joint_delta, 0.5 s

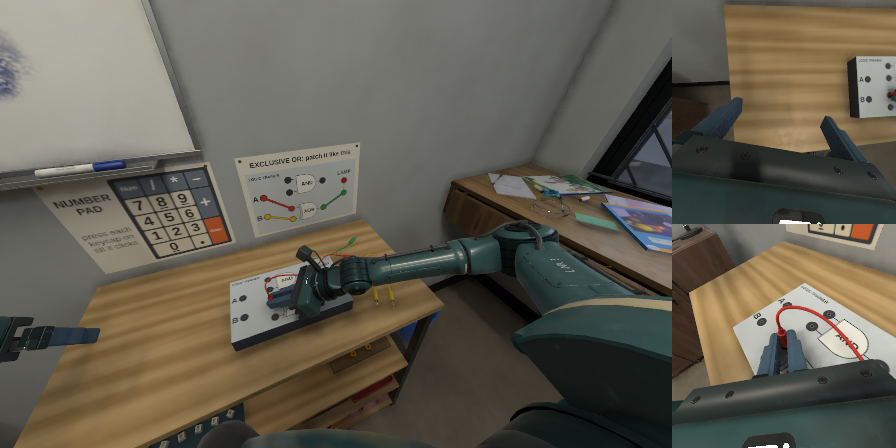R joints 66 48 -95 111 50 -14 18, 463 -27 842, 40 78 -48, 89 -46 -1, 11. L joints 111 81 -108 129 -103 66 -144, 431 296 959, 48 -13 -87, -27 -96 0, 110. Torso joints 345. Base. Camera 111 -34 1289, 75 -32 -58, -39 -92 0

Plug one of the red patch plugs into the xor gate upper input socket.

R510500496503509491500511 B500500500
